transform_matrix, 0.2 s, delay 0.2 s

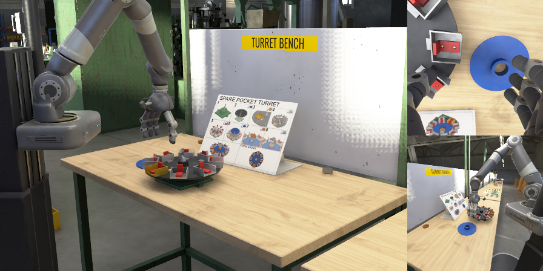R 346 339 1007, -4 2 -100, -74 67 5, 115, tips 0 -73 176, 30 64 178, 0 65 178, -30 63 178. Base. Camera 675 -1547 1450, -8 97 -23, 100 8 -3
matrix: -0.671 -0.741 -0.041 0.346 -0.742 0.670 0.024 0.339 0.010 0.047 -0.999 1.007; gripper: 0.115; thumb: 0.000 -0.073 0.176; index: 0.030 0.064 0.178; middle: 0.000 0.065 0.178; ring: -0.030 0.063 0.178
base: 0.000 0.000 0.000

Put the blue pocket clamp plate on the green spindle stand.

matrix: -0.627 -0.779 -0.007 0.316 -0.779 0.627 0.006 0.408 0.000 0.009 -1.000 0.953; gripper: 0.084; thumb: 0.000 -0.059 0.176; index: 0.030 0.048 0.178; middle: 0.000 0.046 0.178; ring: -0.030 0.047 0.178
